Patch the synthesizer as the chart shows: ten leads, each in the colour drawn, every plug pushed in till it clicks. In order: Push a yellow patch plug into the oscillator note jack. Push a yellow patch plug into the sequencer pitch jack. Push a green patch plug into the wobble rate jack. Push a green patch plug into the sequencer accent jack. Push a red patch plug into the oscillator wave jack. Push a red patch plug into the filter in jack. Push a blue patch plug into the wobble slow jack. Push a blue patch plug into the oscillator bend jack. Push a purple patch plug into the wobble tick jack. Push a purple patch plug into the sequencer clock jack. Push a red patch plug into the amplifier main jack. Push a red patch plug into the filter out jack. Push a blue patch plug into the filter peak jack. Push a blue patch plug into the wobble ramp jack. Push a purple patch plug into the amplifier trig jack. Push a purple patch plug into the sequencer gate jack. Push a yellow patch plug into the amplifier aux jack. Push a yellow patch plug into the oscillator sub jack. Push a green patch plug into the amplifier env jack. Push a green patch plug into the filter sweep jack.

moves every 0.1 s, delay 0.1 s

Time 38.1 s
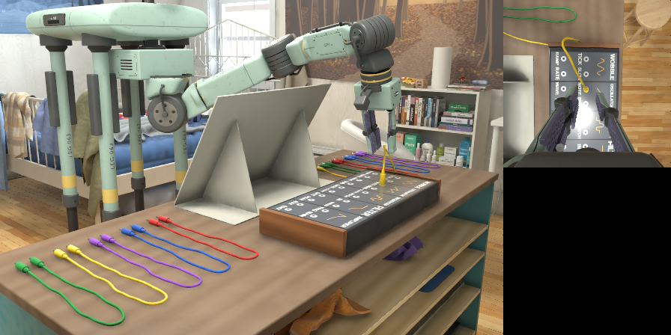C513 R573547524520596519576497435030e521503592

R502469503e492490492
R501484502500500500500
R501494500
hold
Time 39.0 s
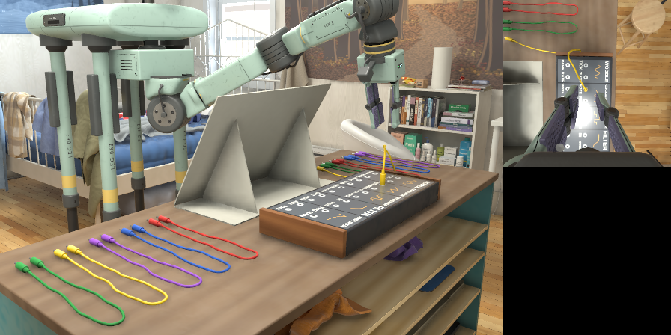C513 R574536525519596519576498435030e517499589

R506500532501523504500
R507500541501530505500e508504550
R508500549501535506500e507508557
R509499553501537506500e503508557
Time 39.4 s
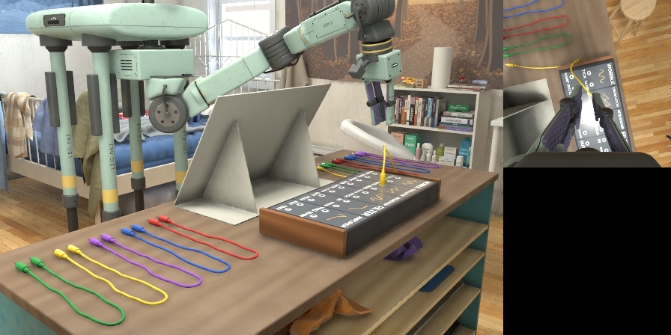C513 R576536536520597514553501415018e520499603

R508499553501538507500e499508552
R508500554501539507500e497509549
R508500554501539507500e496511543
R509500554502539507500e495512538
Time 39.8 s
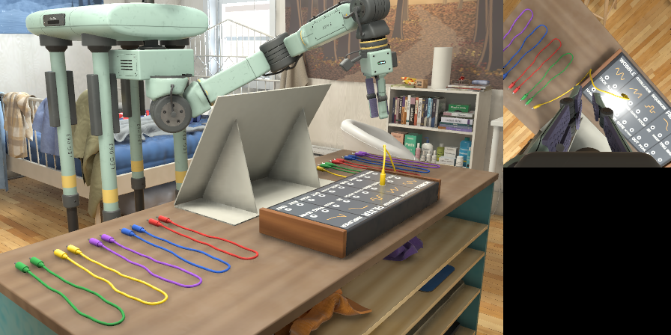C513 R579535558517598505502504400018e520502626

R508500554502539507500e495511532
R507501554502539507500e492506529
R504504555502540507500e491507528
R497508553502539506500e490510530
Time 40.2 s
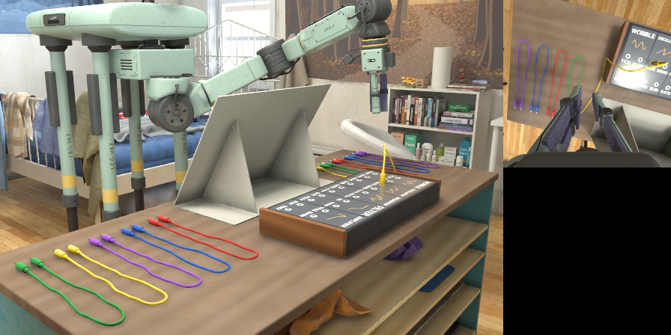C513 R582535580509600499450504414018e517506640

R479519544501533505500e486517540
R462531534501526505500e481521547
R451538519501514503500e476516545
R447542506501506502500e475513539
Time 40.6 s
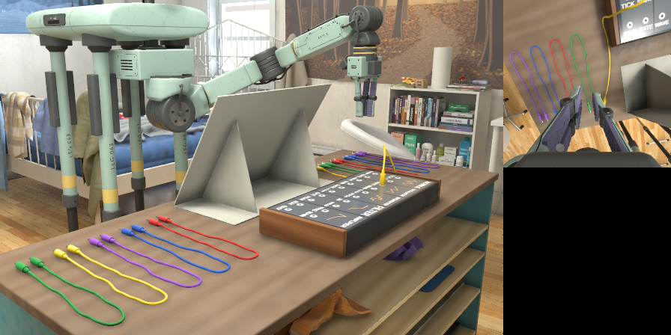C513 R575542598501600498416500446018e512512656

R454545499501501502500e481517530
R466547498e488521522
R480542498e494520514
R491531499e498515507
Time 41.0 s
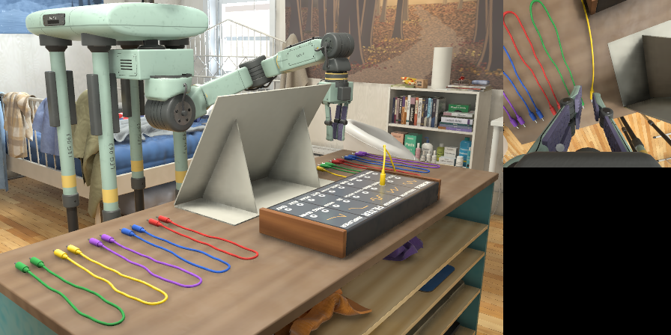C513 R557560600500600500413499451018e503519670

R498516499
hold
hold
hold
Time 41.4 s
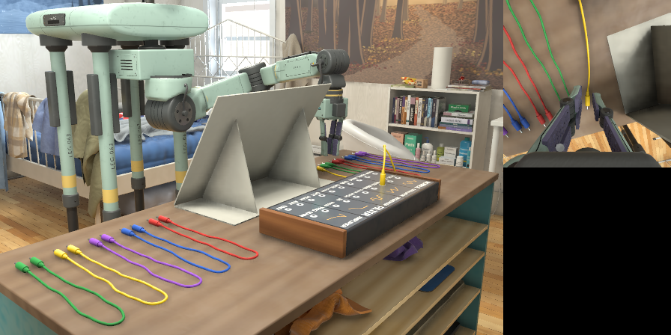C513 R555569600499600500413499451018e503523672

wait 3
R497507504
R495514508500499499500
R493520510
R494521509501499499500
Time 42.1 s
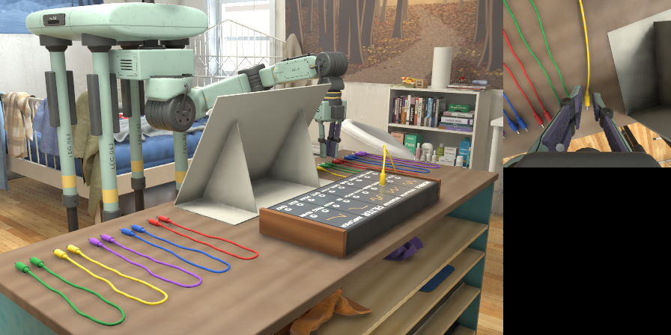C513 R554572601499600499413499450018e502525673

R496522506e495508506
R498520503e497506504
R499514502
R500507500500500500492
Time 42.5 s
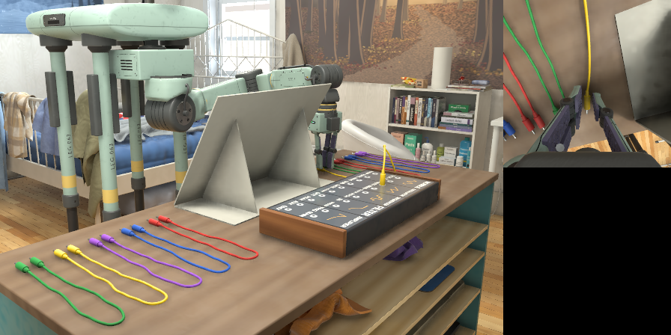C513 R552580604500600500414500449018e499529676

R500503500
hold
hold
hold
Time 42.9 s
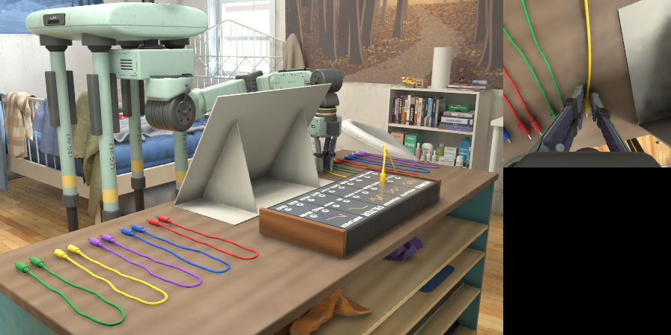C513 R552582604500600500414500449011e499530677

hold
R500498500
R500490500
R500477500500498500500
R500460499499489499500e497480498
R501449499498479498500e495470496
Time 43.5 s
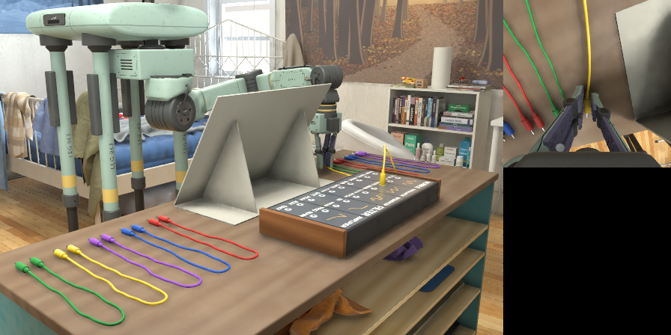C513 R552578604500600500414500449011e499528676

R507444498498470498500e496465492
R515449495498465498500e501466486
R529462489498463497500e510471478
R541474484499461497500e517475471
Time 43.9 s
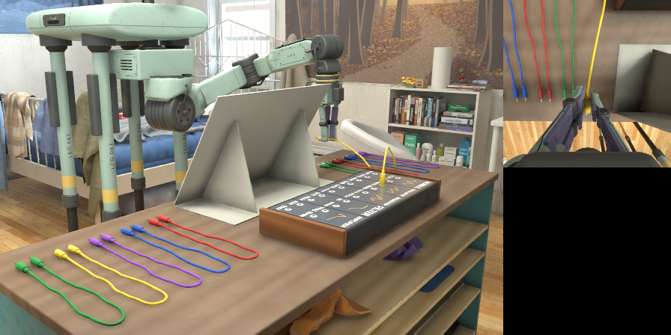C513 R554557603503600498439500421011e498515673

R547484479499462497500e523480465
R548489475500461496500e526485460
R546493469500461495500e528489455
R542497464501461495500e531500451
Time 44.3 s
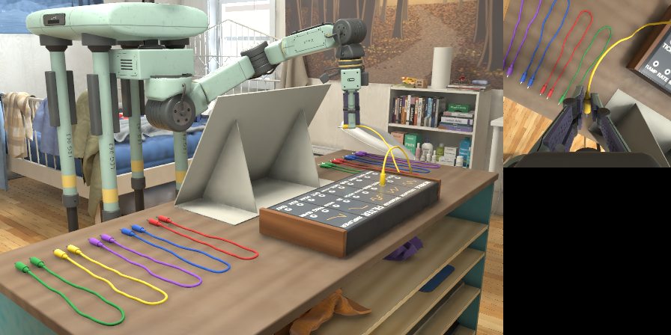C513 R572548595507600500489501401011e507506659

R538500458501462495500
R536502454502462495500
R532502455502464495500
R528501459502467496500
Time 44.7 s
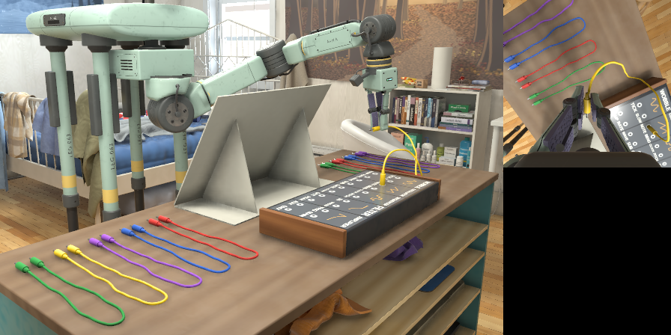C513 R588547579511599507542502409011e519506637

R522502468501474497500
R516502477501482497500
R509502488501490497500
hold
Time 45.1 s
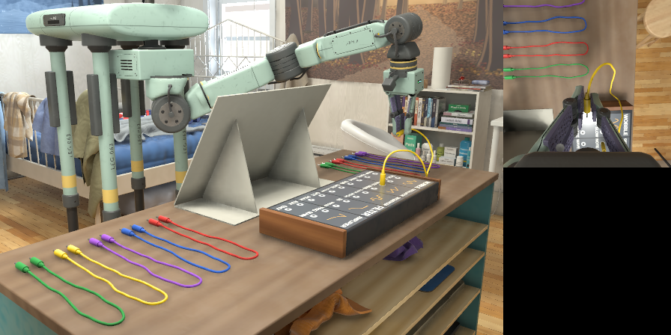C513 R597547565510599513573501432011e524508615

hold
hold
hold
R500512498e501502503
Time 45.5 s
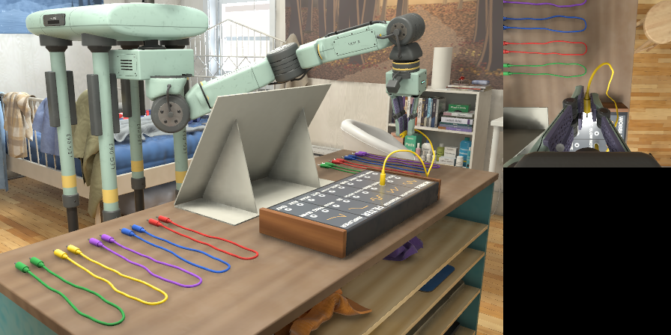C513 R598548564512598514575500434011e524508613

R500526496e502507506
R499544494e505515509
R497551493e506520510
R497546494
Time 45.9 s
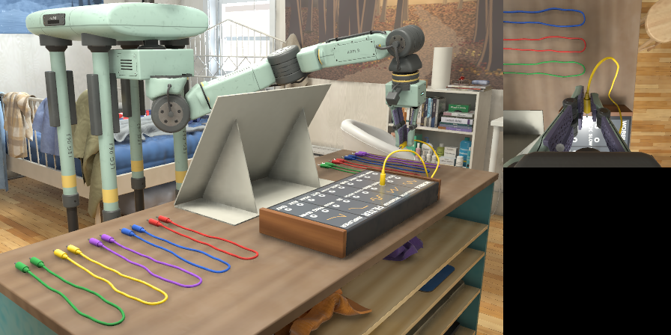C513 R598557563512598514575500434011e525511615

R497533496
R496517495
R495506495
R497497495
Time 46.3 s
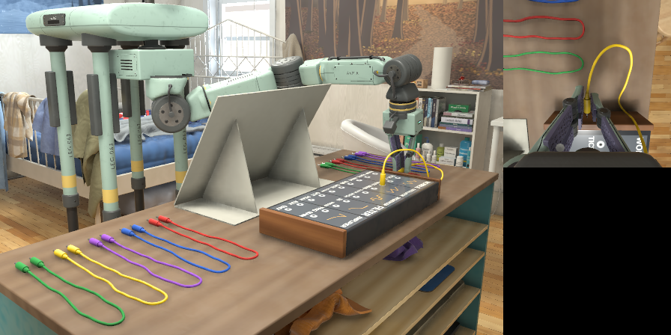C513 R596572560512598514575500434011e527518618

R498494497
R497492496
R496490495
R495490494
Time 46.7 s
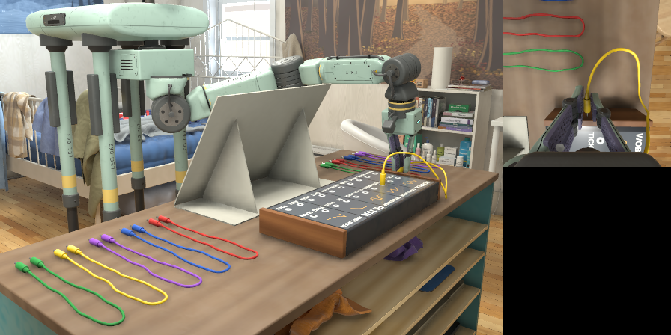C513 R595570559512598514576500434011e527517617

R495491494
R495493493
R494494493
R494496493
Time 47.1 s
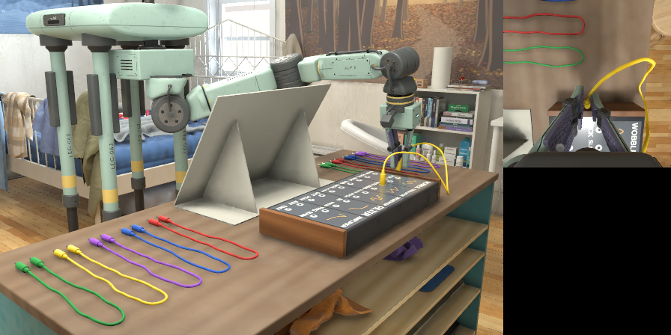C513 R594567557512598514575500434011e527515616

R494498493499500501494e499495497
R496499495499500501494e499496498
R498499498500500500494
hold
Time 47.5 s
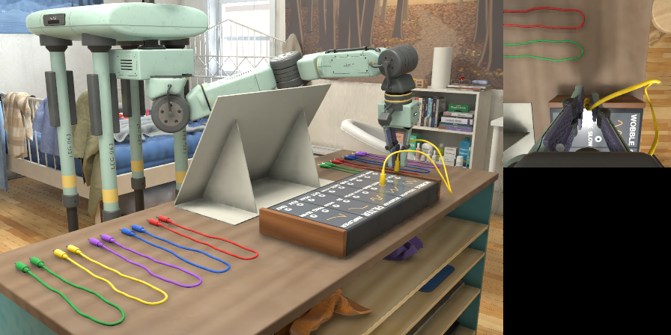C513 R592566555511598513575500434011e526514615

hold
hold
R500498500
R500490500
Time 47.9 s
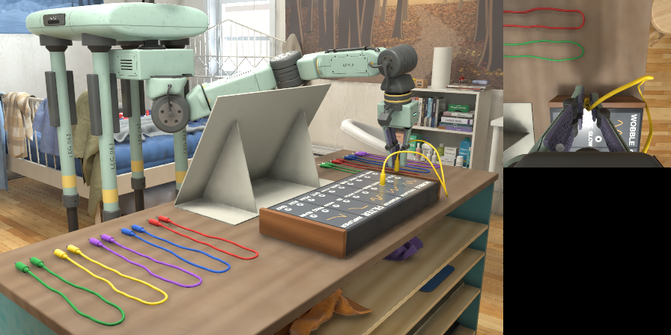C513 R591566555512598514575500434010e526514615

R500479500
R500463500
R499453499
R493449490e491477480
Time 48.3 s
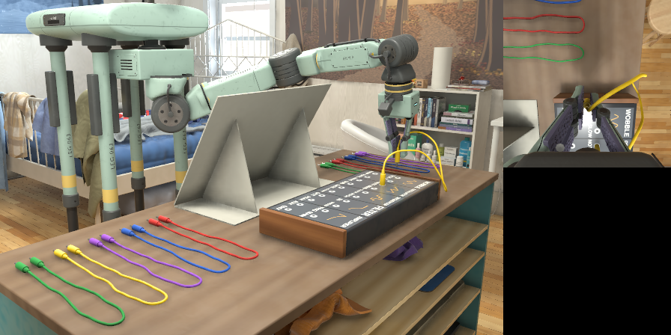C513 R592557555512598513575500434010e525511614

R485454479e491478475
R475469464e492484474
R468486454e495492474
R464498449e496497473
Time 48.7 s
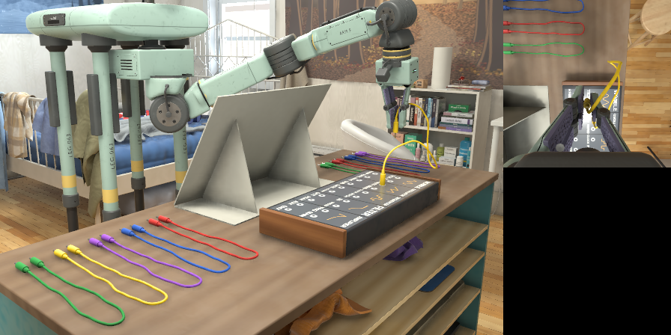C513 R586539547512598513575500434010e522503605

R463501448e496498471
R463500447e494499468
R463500448e493500465
R466501451e492501465
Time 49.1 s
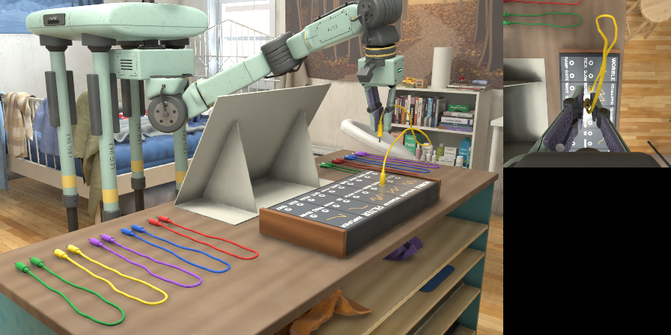C513 R571539526512598514575500434010e520502593

R469501456e491501467
R476500466e491501474
R483500476
R491500487
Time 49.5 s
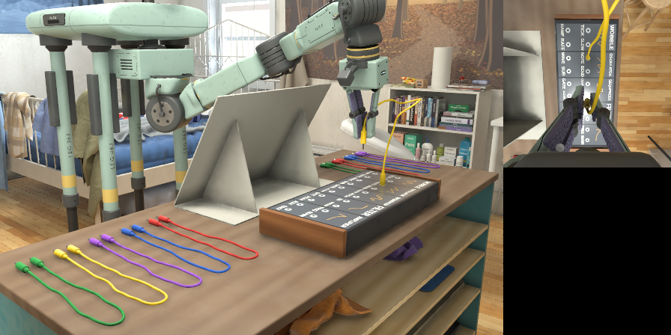C513 R558539508512598514575500434010e516502579

hold
hold
hold
hold
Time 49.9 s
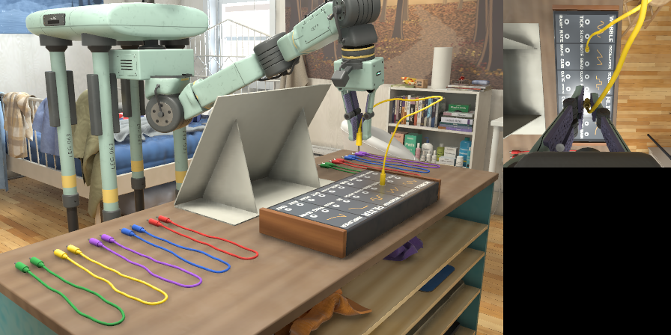C513 R556539505512598513575500434010e515502577

R500503499
R501514498e500499503
R501531497500501499500e502498507
R500545498e503498510
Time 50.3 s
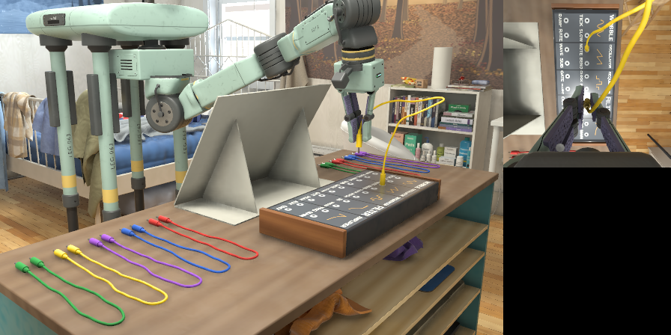C513 R556541504512598513575500434010e515502577

R499548501499500501500e504499511
R499536504e503499509
R500518503e501499506
hold
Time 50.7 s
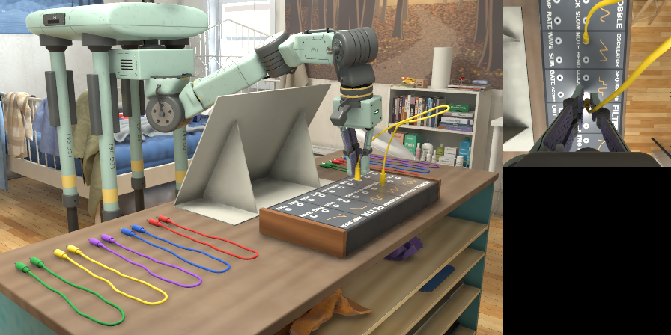C513 R556559504512598513575500434010e517502581

R500500500
hold
hold
R500502500
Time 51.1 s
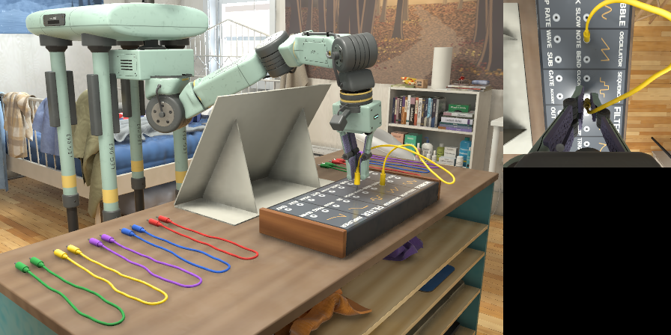C513 R556560505512599513575500434010e517502581

R500504501501500500500e504506500
hold
R500501500
R499500500
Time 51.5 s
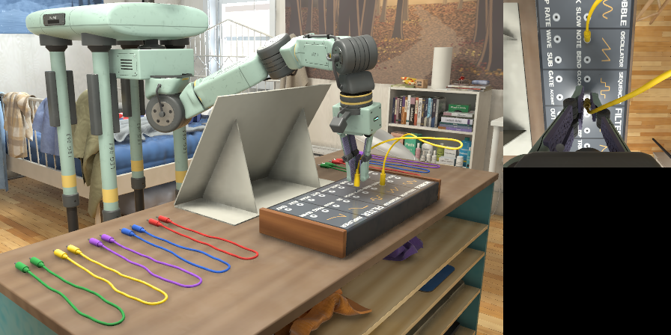C513 R556561505511598514575500434010e518503581

hold
hold
hold
hold
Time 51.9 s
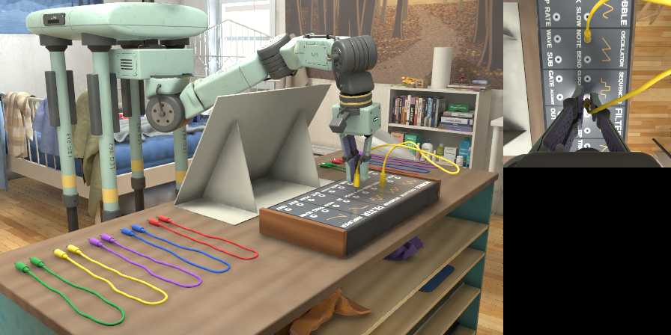C513 R556561505512598514575500434010e518503581

hold
hold
R500503499502500499500
R500505498505500498500
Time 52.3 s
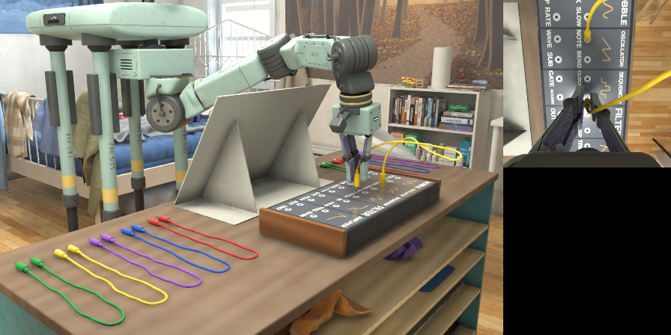C513 R556561505512598514575500434010e518503581

R499507498505500498500
R500507499
R500507501
R500507501
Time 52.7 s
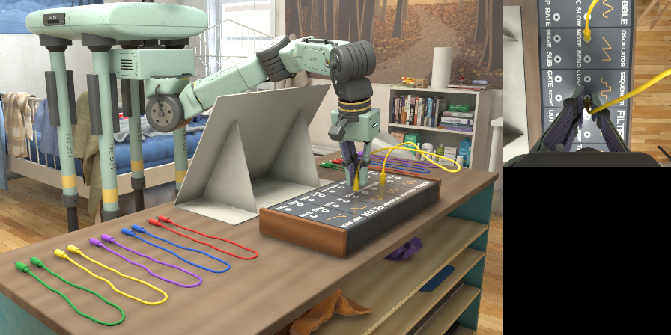C513 R555563504514597519575502434010e517505578

R500508500
R500509500
R500508500
R500508500500500500500
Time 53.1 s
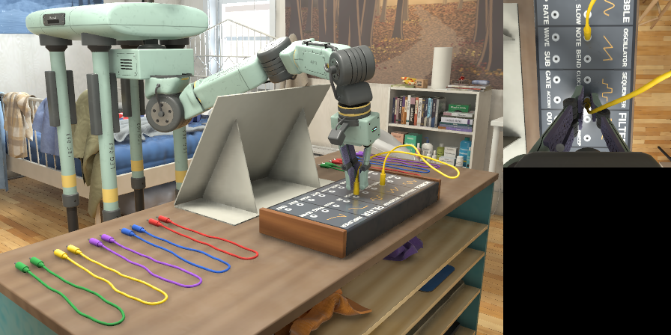C513 R556565504514597519575502434010e518505578

R500510500
R500511500
R500511499
R500509500
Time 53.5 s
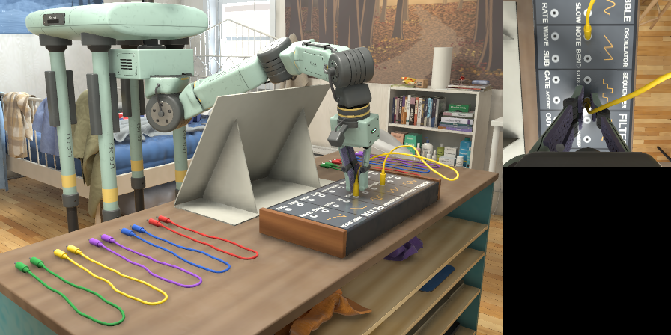C513 R556566504514597518575501434010e518506579

R500510500
R500511500
R500512499
hold
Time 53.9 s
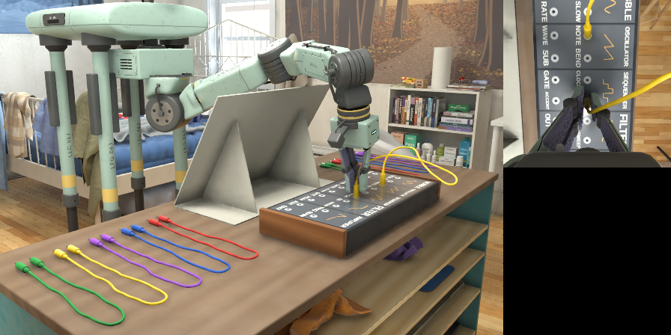C513 R556567504514597518575501434010e518506579

R500513499
hold
hold
R501504499
R500506499500500501520
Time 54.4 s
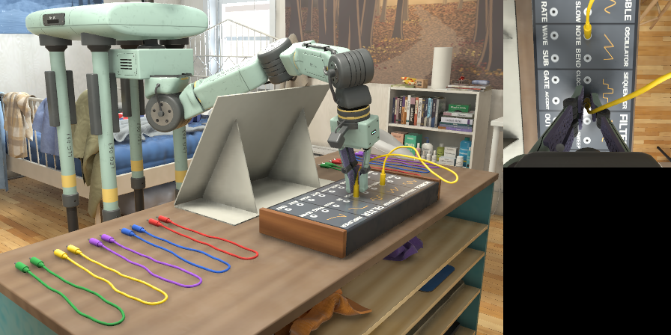C513 R556567504514597518575501434010e518506579

R500507500500500500500
hold
hold
hold
